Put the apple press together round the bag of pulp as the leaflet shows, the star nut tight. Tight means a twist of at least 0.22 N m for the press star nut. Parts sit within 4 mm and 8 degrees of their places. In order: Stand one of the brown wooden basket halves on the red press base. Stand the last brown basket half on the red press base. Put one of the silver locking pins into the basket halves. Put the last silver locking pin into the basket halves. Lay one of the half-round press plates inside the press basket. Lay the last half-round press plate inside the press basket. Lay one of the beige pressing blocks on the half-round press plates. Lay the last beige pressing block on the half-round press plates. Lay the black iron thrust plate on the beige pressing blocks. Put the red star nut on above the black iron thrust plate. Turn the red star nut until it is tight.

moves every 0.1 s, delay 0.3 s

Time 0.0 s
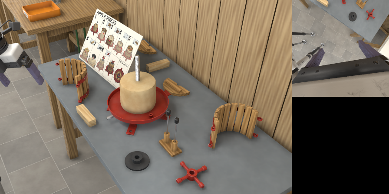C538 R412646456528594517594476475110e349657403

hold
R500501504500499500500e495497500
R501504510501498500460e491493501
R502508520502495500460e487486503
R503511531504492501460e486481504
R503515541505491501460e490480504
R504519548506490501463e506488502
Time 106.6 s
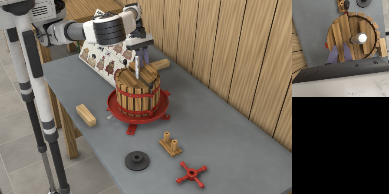C538 R499702568522592466415501447019e471627501

hold
R500500500
R500501500
R499502500
R499503499
R499504499
R500505500
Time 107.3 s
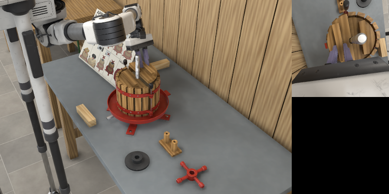C538 R499703567522591466415501447019e471627501

R500505500
R500505500
R500505500
R500505500
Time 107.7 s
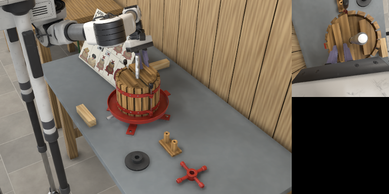C538 R498705567522592466415501447019e472628501

R500505500
R500505501
R500505501
R500506500
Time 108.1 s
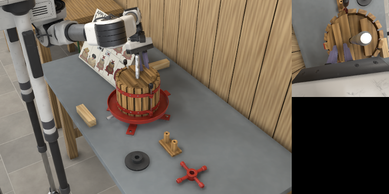C538 R498707567522591466415501447019e472629501

R500505500
R499504500
R500503500
R500500500
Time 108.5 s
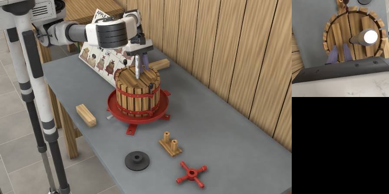C538 R498710567522592466415501447019e473631501

hold
hold
hold
hold
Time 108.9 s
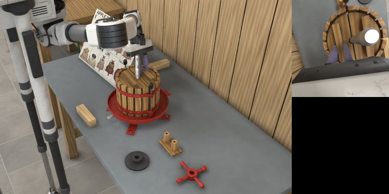C538 R498710567522592466415501447019e473631501

hold
R500500499500500500515
R500500499500500501513
hold
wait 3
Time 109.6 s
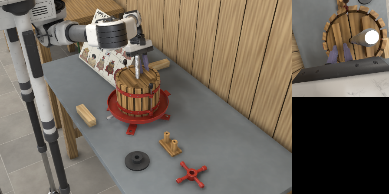C538 R498710567522592466415501447019e473631501

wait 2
R500495500
R501490501
R504483503
R508478505500499500500
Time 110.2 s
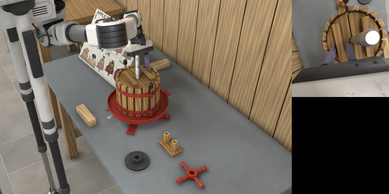C538 R498710567521592466415500447032e473631501

R511477510501497500500
R514480516501494501528
R516487524502490502500
R517495529503486502500
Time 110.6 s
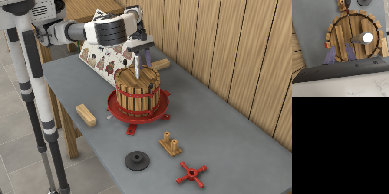C538 R501702569522592467416500446032e472627502

R517501533504483503500
R517504535504481503500
R516506536504481504500
R515507536504481504500
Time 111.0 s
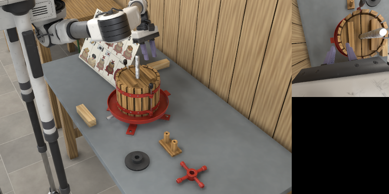C538 R507697579524593474425500433047e477628508

R514509537503481504500
R512511537503480504500
R510514537503480505500
R509517537503481505500
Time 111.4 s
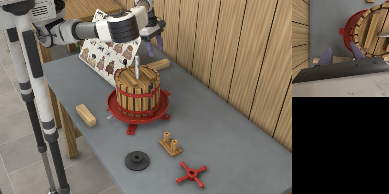C538 R514700594524596485446500416060e484633516

R507519538502481505500
R506519538502481505500
R505520538501481505500
R504521537501481505500
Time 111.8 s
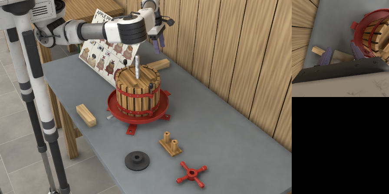C538 R518706610519598494472500404060e491640526

R500522538501481505500
R497523538500481505500
R492524539500480505500
R488525539500480505500
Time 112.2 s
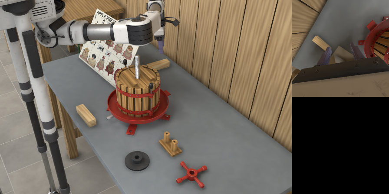C538 R520714626512599500500500400060e496648539

R486525536499482504500
R486523533499483503500
R488519528499486503500
R491515522499489502500
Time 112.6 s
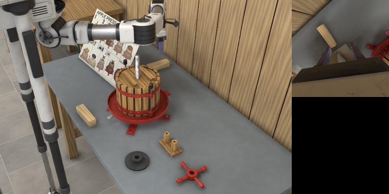C538 R516725642504600502528500404060e498655555

R495508512500494501500
R498503504
hold
R500500500500500500500
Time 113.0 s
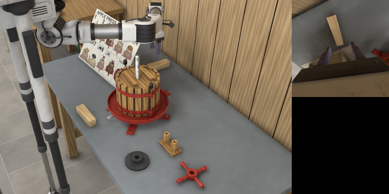C538 R511732653500600500545500411060e498659565

hold
Re500488502
Re499472505
R501499500e498465509
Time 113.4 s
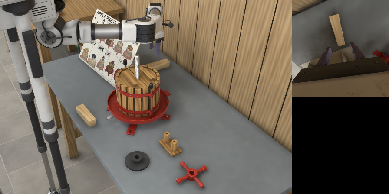C538 R511732653500600500546500411060e498659565

Re496464511
Re494463513
R500500499e493467514
Re492470514
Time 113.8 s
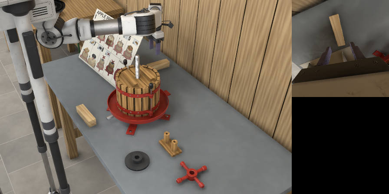C538 R511732653500600500546500411060e497647568

hold
hold
hold
hold
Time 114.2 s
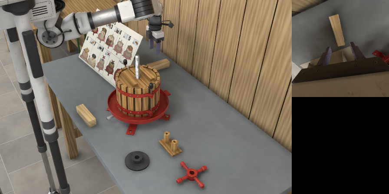C538 R511732653500600500546500411060e494635573

R500505500
R501511501
R501520502
R501527502500499500500
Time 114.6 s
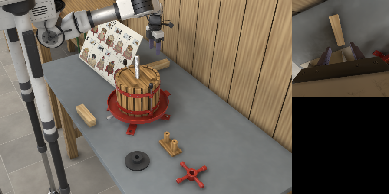C538 R511733653500600500546500411060e494636573

R501532502
R501533502500499501500
R501532502
R501529501500499500500
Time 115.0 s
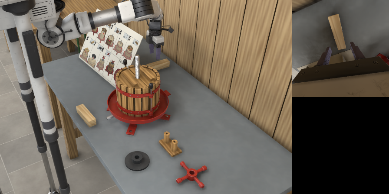C538 R512743654500600500547500411060e495643576

R500522501
R499516501
R500509500
hold
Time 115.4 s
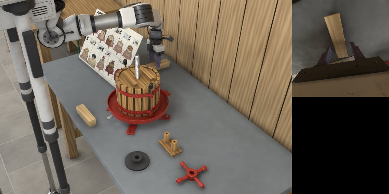C538 R512755655499600500548501412060e495651579

hold
hold
R500500500500500500460
R500500500500500500460
R500500500500500500460
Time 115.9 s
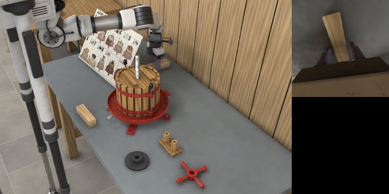C538 R512757655499600500548501412060e495652580

hold
R500500500500500500460
R500500500500500500464
hold
hold
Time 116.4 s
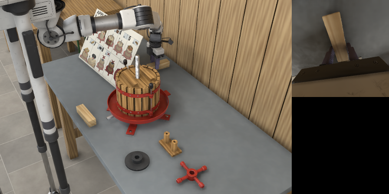C538 R512757655499600500548501412035e495652580

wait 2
R500496500
R500492500
R499484501
R497477503e498481500
R495467505e497475500
R492460508e497475499
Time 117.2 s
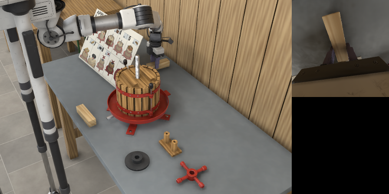C538 R512755655499600500548501412035e495650579

R489454510500499500500e496473498
R488451512
R487450513500498500500
R486450514
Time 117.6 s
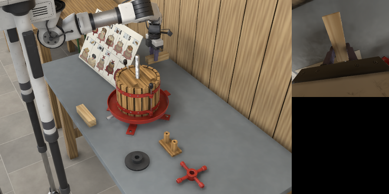C538 R510741657499600500548501412035e494639578

R485450514e495483499
R486449514500499501500e497489498
R487450513e499495498
R487450514500498500500e499498501
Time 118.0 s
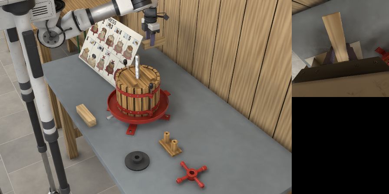C538 R504720662500600501550501413035e491629579

R487450514e498498504
R486450514500499500500e496495507
R486452513500499500500e496495509
R488456512e494492510
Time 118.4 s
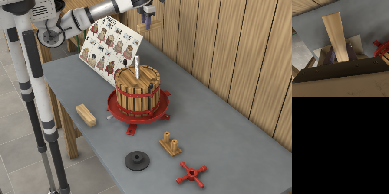C538 R498699668499600501552501414035e491627579

R490463510500499500500e495494509
R492472507e497500508
R496485504e499502504
Re500502502
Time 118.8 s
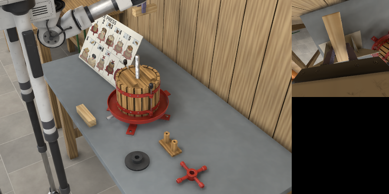C538 R492680673499600501553501415035e488625583

R500499500
hold
hold
B498498500
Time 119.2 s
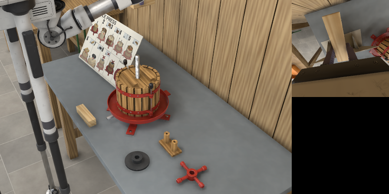C538 R491674674499600501553501415035e488625584

B495493500
B491488500
B487483500
B483479500
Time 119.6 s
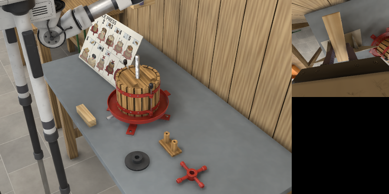C538 R490674673499600501553501415035e488625583

B479474500
B476470500
B474466501
B471463501
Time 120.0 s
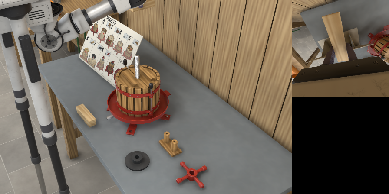C538 R489674663499600501553501415035e487625572

B469461500
B467459500
B466457500
B465455501
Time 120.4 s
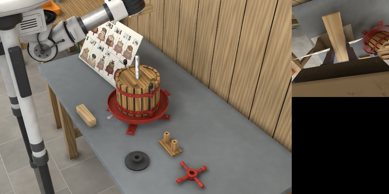C538 R487674644499600501553501415035e485625553

B465455500
B464455500
B465456500
B466457501
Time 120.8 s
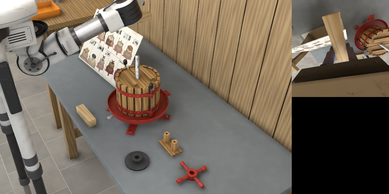C538 R485674620499600501553501415035e483625530

B467458501
B468460500
B471463500
B473466500
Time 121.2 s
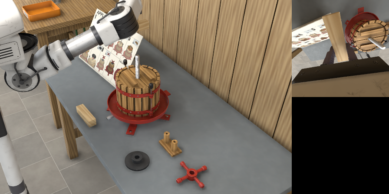C538 R482674597499600501553501415035e480625507

B476470500
B479474500
B483478500
B486482500
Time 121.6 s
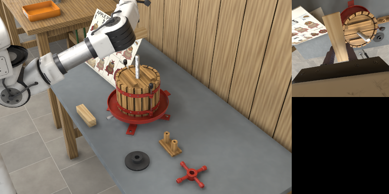C538 R480674579499600501553501415035e478625489

B490487500
B494492500
hold
hold
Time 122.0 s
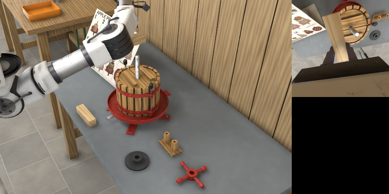C538 R479674569499600501553501415035e477625479

R500501500
R500505499
R500512498
R500522497500500499500
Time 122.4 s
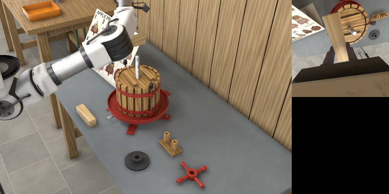C538 R479674568499600501553501415035e477625478

R500531496
R502535493501500499500
R503534491
R504527491
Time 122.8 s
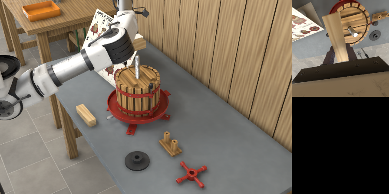C538 R479683567500600500553500416035e479629476

R504519492
R503510495
hold
hold
